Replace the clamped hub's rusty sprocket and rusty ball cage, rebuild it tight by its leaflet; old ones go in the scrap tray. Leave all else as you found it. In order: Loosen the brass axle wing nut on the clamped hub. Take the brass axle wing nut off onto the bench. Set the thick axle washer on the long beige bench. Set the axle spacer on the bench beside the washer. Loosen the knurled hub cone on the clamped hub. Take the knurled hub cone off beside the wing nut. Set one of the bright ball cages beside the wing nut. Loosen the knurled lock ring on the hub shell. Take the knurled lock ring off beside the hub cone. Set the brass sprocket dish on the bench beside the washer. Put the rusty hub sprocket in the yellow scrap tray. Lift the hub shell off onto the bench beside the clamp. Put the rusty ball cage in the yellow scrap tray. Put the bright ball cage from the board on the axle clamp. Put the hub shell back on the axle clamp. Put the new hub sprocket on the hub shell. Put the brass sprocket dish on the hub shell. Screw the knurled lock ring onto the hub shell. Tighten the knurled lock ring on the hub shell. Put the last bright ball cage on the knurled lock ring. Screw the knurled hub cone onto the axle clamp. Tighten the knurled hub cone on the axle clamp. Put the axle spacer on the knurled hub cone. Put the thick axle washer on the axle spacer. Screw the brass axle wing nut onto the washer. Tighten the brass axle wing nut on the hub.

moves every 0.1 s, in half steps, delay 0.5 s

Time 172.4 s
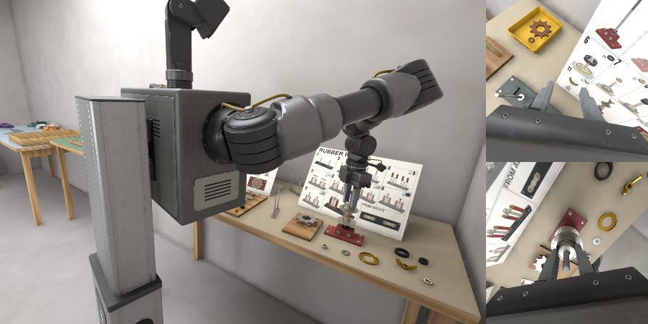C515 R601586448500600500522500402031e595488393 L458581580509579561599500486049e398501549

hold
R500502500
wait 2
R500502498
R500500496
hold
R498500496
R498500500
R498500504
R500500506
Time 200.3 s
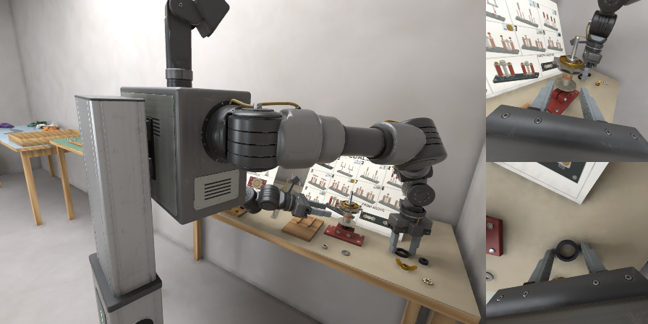C515 R640617426500600500600500493043e600519387 L583593450598517497497500400049e473583501

R498476500500498500500
R494450504500494500500
R477422514502476500500
R456412525500456500500
R441402533500440500500
R431400539500430500500
R426398542500426502500
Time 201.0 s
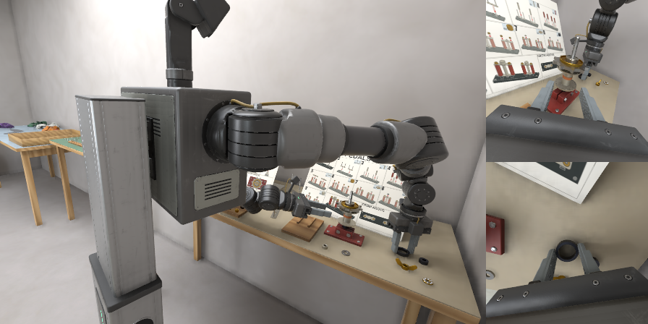C515 R640614426500600500600500494042e601518387 L583593450598517497497500400049e473583501

R426398542498424502500
R428396542498424502500
R428398542500426500500
R428400542500426500500
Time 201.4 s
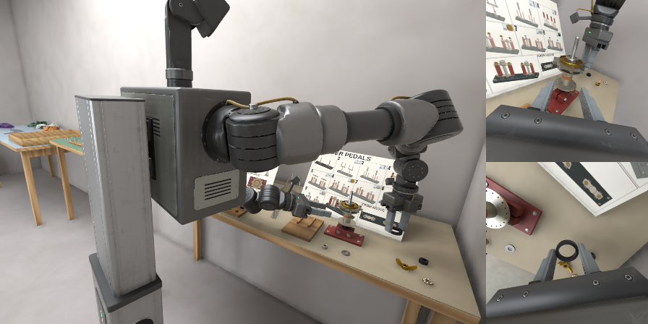C515 R632596431501600501597499526042e601504383 L583593450598517497497500400049e473583501

R429414540500428502500
R437458537498434502500
R447512532500444502500
R468560520500466500500
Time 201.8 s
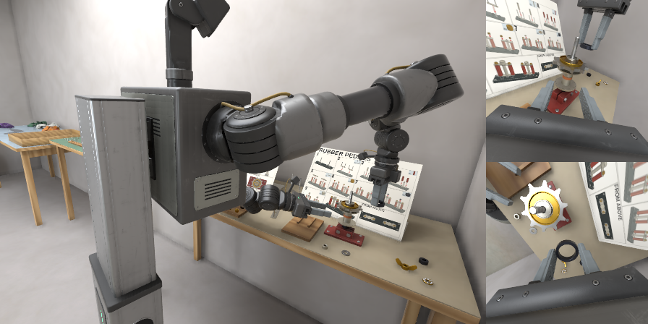C515 R617576439500600500571500571042e597487384 L583593450598517497497500400049e473583501

R489582509500486500500
R500580500
R500560500
R498532500
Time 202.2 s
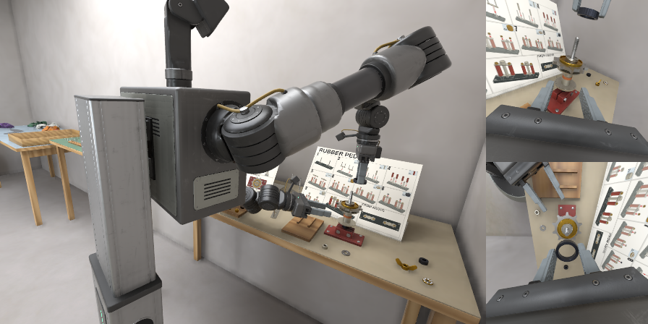C515 R603563447500600500530500595042e591474388 L583593450598517497497500400049e473583501

hold
hold
hold
hold
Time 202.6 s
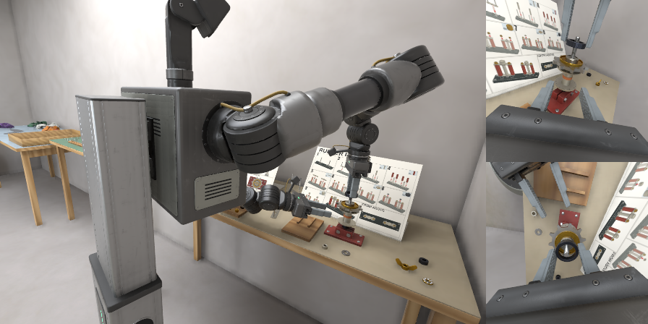C515 R601579449500600500519500598042e593483393 L583593450598517497497500400049e473583501

hold
hold
R500500500502500504500
R502502498503500512500
R504506498505500518500
